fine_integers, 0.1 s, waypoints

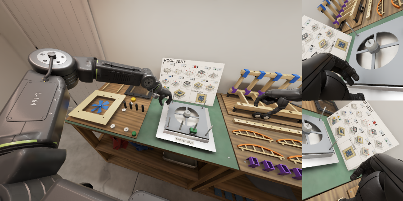R 541 -362 226, -1 0 -100, 81 58 0, 24, tips 13 14 105, 13 65 106, 5 37 62, -8 33 56, -18 32 50. L 552 55 140, -1 -1 -100, -61 79 0, 22, tips 13 -22 104, 20 -56 105, 6 -57 105, -8 -34 55, -18 -33 50. Base. Camera 135 21 542, 71 19 -68, 26 -97 0
54102,-36192,22597,-14303,-27867,-9,2425,1262,1371,10468,1275,6459,10552,511,3653,6239,-844,3342,5571,-1812,3248,5036,55160,5459,14010,10138,-29571,162,2166,1259,-2230,10437,2014,-5644,10520,555,-5666,10547,-818,-3366,5518,-1806,-3315,5011,0,0,0

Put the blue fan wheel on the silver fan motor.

54076,-36261,22597,-14314,-27872,3,2499,1257,1333,10469,1272,6440,10551,512,3664,6181,-851,3370,5538,-1771,3293,4997,54511,14261,13178,12679,-28575,11,2209,1257,-2166,10444,2017,-5636,10521,560,-5712,10565,-818,-3365,5525,-1792,-3317,5020,6,19,1
